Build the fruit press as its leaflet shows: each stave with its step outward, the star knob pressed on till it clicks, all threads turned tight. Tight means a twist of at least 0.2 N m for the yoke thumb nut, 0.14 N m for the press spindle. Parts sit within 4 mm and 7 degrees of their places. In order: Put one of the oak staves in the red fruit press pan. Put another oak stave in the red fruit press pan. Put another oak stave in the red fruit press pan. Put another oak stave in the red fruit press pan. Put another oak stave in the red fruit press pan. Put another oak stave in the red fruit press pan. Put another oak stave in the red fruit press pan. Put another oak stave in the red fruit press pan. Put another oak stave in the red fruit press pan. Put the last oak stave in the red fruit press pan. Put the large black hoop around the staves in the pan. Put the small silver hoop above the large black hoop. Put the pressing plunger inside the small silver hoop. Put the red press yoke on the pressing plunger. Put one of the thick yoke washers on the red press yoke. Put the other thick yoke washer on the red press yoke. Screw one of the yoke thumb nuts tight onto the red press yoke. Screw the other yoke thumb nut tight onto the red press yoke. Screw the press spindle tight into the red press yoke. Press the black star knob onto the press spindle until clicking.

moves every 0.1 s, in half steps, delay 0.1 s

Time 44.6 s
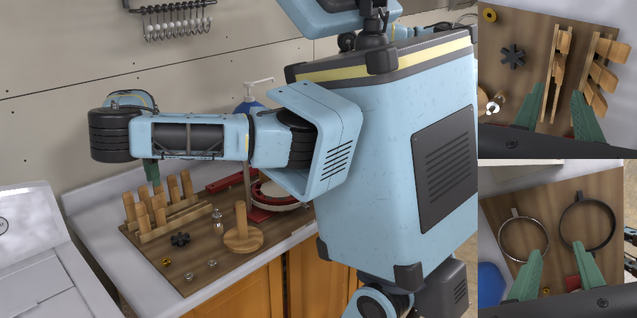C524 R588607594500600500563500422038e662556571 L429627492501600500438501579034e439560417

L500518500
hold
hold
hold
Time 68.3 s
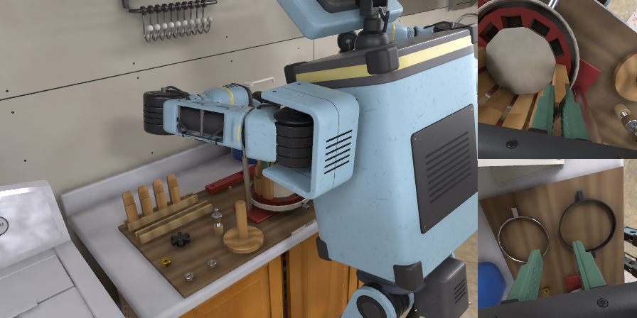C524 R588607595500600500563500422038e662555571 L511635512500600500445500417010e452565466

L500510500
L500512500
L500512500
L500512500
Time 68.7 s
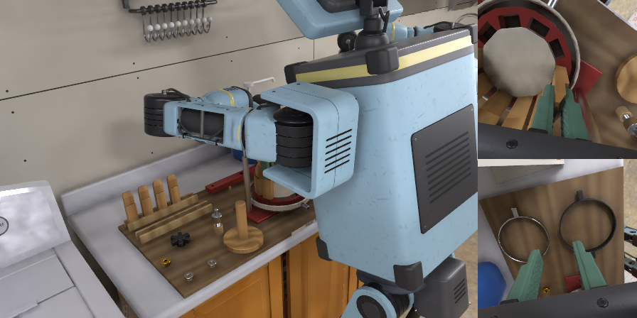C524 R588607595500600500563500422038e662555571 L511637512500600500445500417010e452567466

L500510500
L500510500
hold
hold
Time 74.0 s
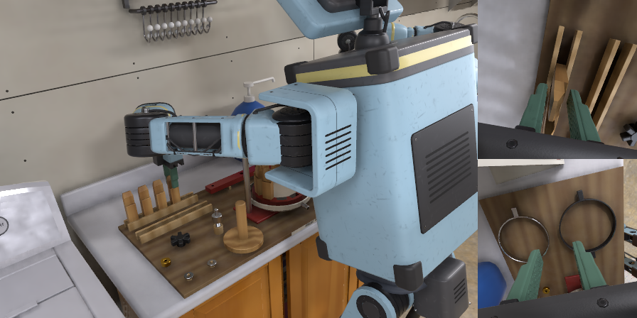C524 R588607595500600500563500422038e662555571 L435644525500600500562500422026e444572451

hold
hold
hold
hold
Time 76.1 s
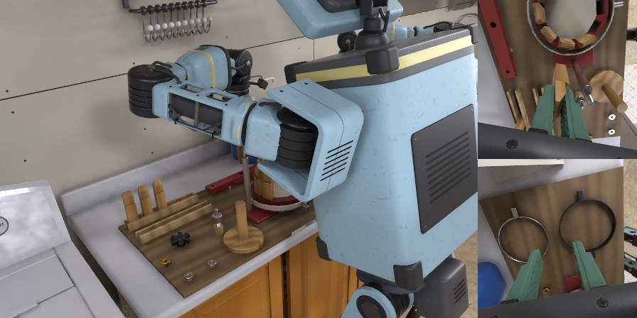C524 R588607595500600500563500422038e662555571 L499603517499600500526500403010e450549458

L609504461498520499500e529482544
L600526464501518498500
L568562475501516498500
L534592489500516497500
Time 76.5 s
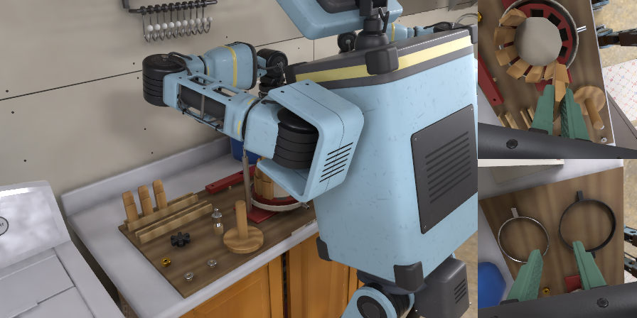C524 R588607595500600500563500422038e662555571 L519609510499600501513501401010e456548468

L511604496498514499500
L503594500500510500500
L500566500
L500538500
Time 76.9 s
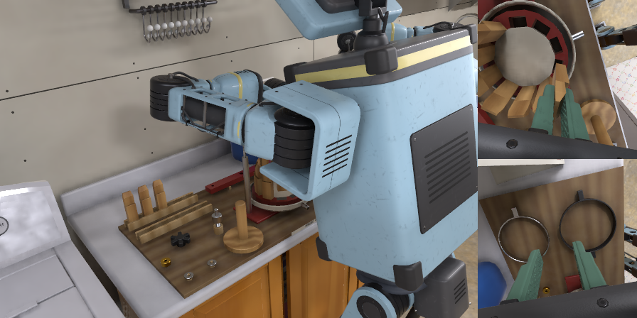C524 R588607595500600500563500422038e662556571 L521627509500600500505500400010e456558471

L500516500e502502501
L500506500
hold
hold
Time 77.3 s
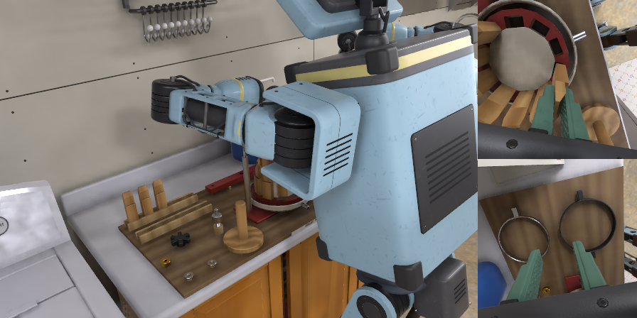C524 R588607595500600500563500422038e662555571 L521631509500600500505500400010e456561471

L499502502500502500500
L496506502
L496510502
L499510502
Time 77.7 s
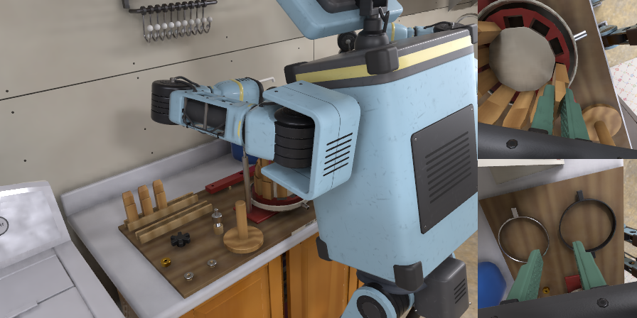C524 R588607595500600500563500422038e662555571 L520632510500600500504500400010e456561471

L499510502
L500512500500502500500
L500512500
L500512500
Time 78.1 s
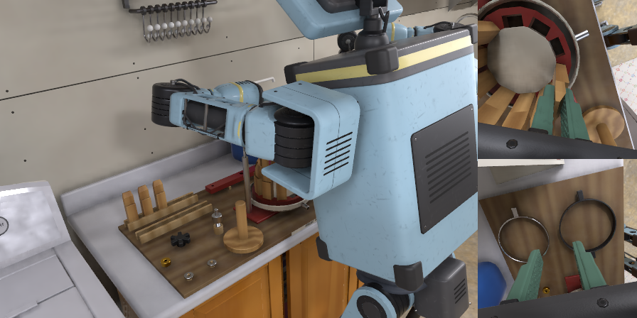C524 R588607595500600500563500422038e662555571 L520634510500600500504500400010e456563472

L500510500
L500510500
L500512500
L500512500
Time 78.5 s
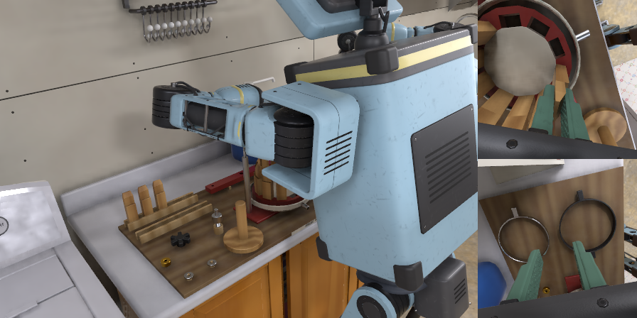C524 R588607595500600500563500422038e662555571 L520636510500600500504500400010e456564472

L500512500
L500512500
L500508500
L500504500
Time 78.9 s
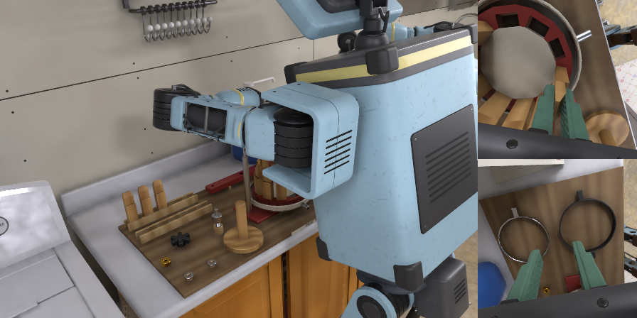C524 R588607595500600500563500422038e662555571 L520639510500600500504500400010e456566472

hold
hold
L500500500
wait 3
L500500500500500500520
hold
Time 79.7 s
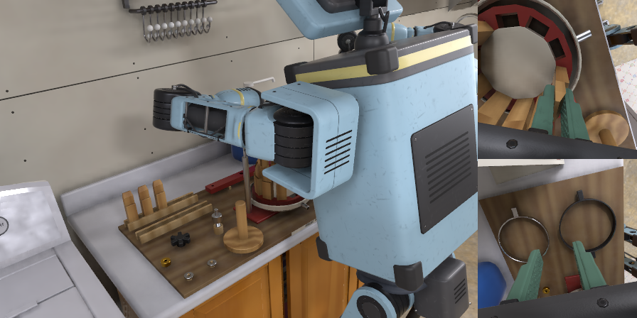C524 R588607595500600500563500422038e662555571 L520639510500600500504500400010e456566472

hold
hold
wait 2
L500484500500498500500
L496464502500496500504
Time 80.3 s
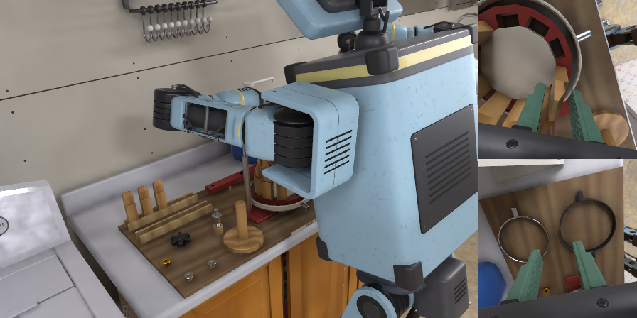C524 R588607595500600500563500422038e662555571 L520638510500600500504500400030e456565472

L480438512500492500500
L460420525500486500500
L435430540500484500500
L413454549500482500500
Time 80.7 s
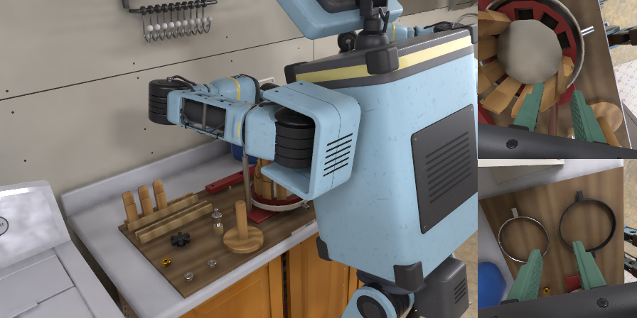C524 R588607595500600500563500422038e662555571 L516626512500600500510500400034e454559469

L398472542500480500500
L391480529500480500500e475490455
L388486513499480502500
L385488506499478502500
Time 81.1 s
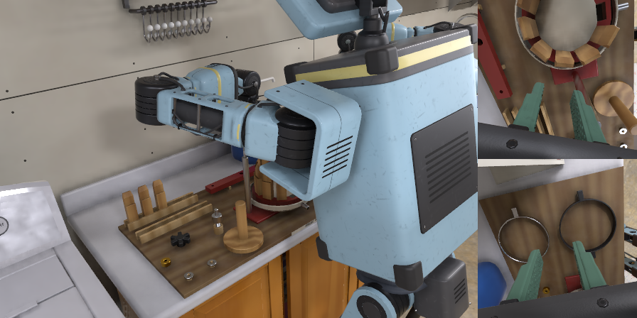C524 R588607595500600500563500422038e662556571 L492618521501600500526500403034e448556457

L385492501500478500500
L386494496502478501500
L384496492500478503500
L385498491499478502500
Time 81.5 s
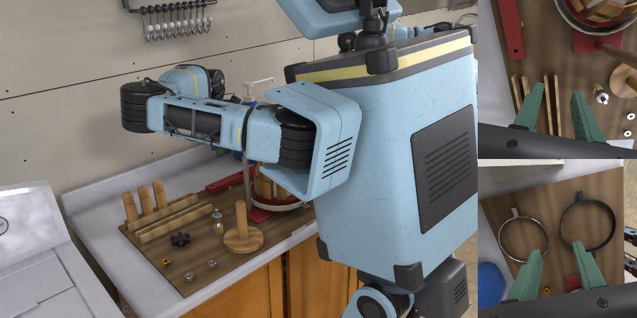C524 R588607595500600500563500422038e662556571 L468616521500600500541500409034e443557447

L386502489500480500500
L386504489502480501500e493502477
L386514489500482503500
L392524491499484502500
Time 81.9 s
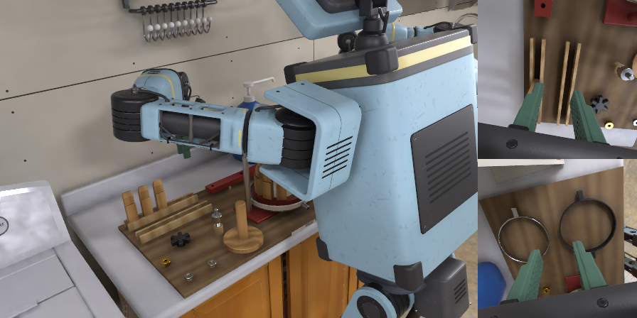C524 R588607595500600500563500422038e662555571 L443617518500600500555500416034e442559441

L412546492499486502500
L435558495502488501500
L465554496
L490536500
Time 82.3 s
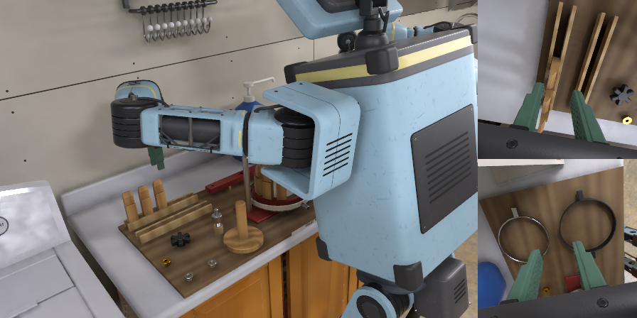C524 R588607595500600500563500422038e662555571 L426627517501600500563500422034e441565442

L502516501
hold
L500500500
hold
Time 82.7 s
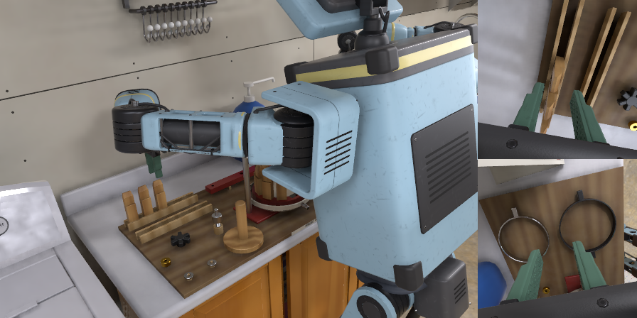C524 R588607595500600500563500422038e662555571 L426630517500600500563500422034e441565442

L499504502500498500492
L499520502
L500538503497500500500
L500548503
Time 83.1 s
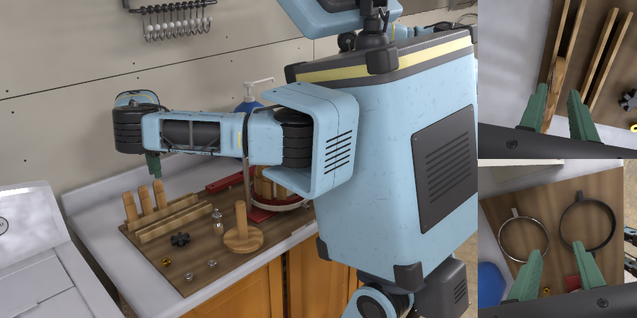C524 R588607595500600500563500422038e662555571 L425633517500600500563500423026e442567443

L500548503500500500500
L498544499
L500538500
L500522500
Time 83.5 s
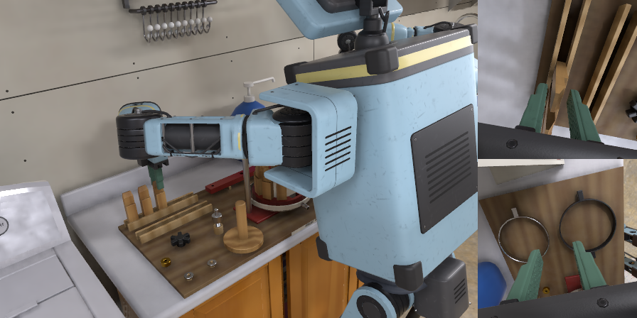C524 R588607595500600500563500422038e662555571 L425642517500600499563499423026e442571444

hold
hold
L500500500500500500474
hold
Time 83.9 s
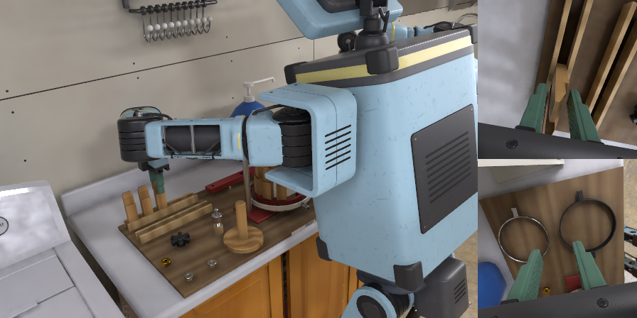C524 R588607595500600500563500422038e662555571 L425645517500600499563500423026e442572445

hold
hold
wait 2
L500482500
L503462500
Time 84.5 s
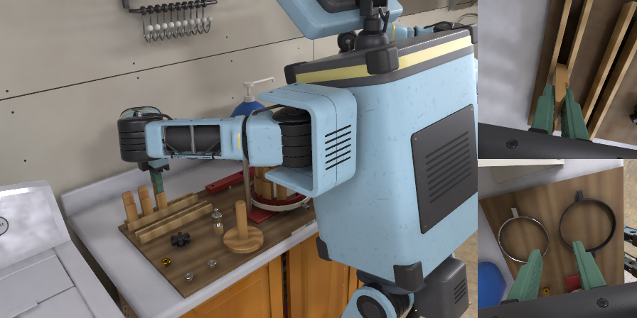C524 R588607595500600500563500422038e662555571 L425645517500600499563499423010e442572445

L512436501e497462490
L527418501
L557414502
L587424503
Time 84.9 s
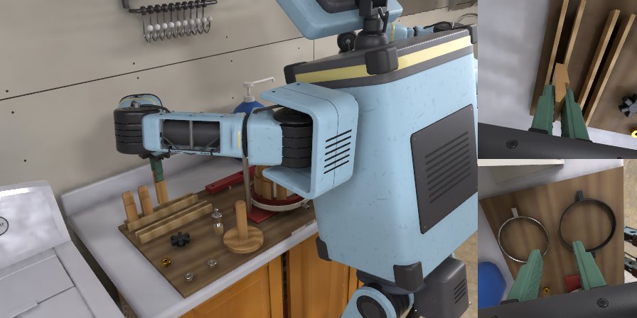C524 R588607595500600500563500422038e662555571 L428632517500600500563500423010e441566443

L604436503
L610442506
L616450505501500498500
L616454505e511468521
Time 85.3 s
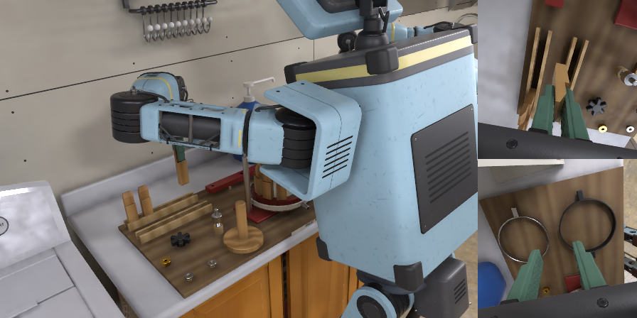C524 R588607595500600500563500422038e662555571 L449618518499600500563500422010e442558442

L617458503e515466530
L618460502
L620462500
L620464500500500497500
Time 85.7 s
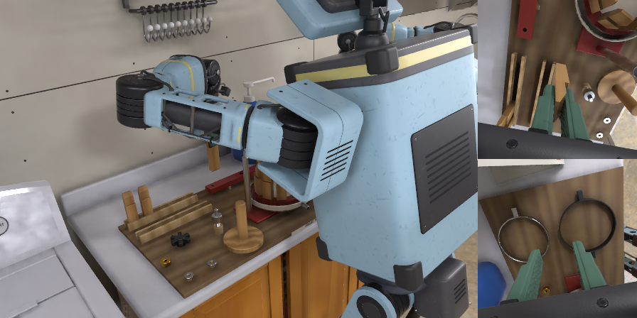C524 R588607595500600500563500422038e662555571 L477607519499600500563501423010e446550450

L621470496
L621474491e534466550
L622480487
L620490483
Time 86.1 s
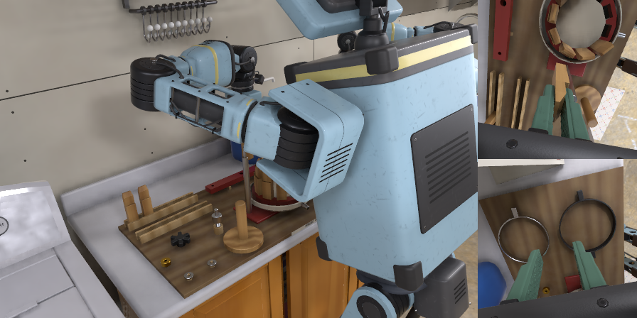C524 R588607595500600500563500422038e662555571 L503601518499600500563500423010e454543462

L619512479
L609536479500502497500
L575572485
L537600491e517542536
